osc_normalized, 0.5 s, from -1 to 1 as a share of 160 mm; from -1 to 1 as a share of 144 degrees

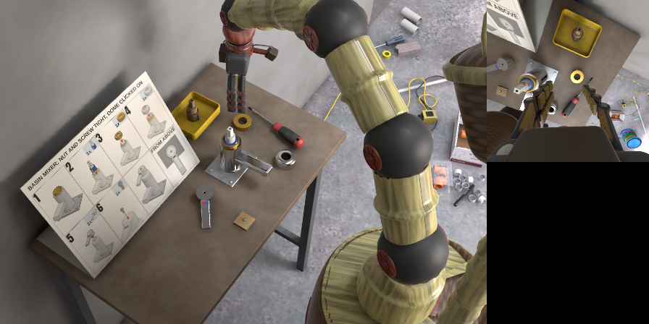R 497 -463 161, 0 1 -100, 12 -99 -1, 66. Base. Camera 171 661 1493, 16 -56 -81, -96 -27 0

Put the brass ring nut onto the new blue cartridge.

[0.011, -0.163, -0.564, 0.000, 0.003, 0.143, 0.00, 0.000, 0.000, 0.000]
